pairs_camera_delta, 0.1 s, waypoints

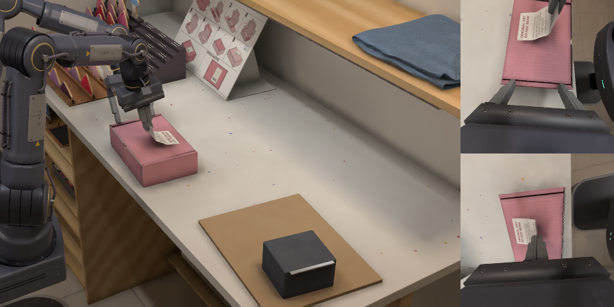R -217 -75 1889, 13 80 58, -87 37 -32, 0. L -269 -108 2030, 23 97 5, -88 23 -41, 90. Base. Camera 1043, 2 -86 -52

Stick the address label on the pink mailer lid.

R: position x=-6 y=+15 z=+5 rotation rx=-0.1 ry=+0.0 rz=+0.0 grip=+12 | L: position x=-1 y=+5 z=+3 rotation rx=+0.4 ry=-0.2 rz=+0.5 grip=+1 | base forward=+0 left=+0 turn_left=+0.0
